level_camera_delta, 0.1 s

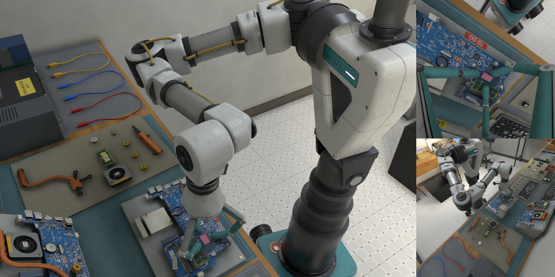R -10 689 406, 0 100 -1, 53 -1 -85, 32, tips 0 -21 167, 19 11 167, -21 13 167. Base. Camera 694, 0 68 74, 100 0 0

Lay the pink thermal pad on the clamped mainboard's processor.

R500479499500500500502t500500500i501500500m499501503 B500500500
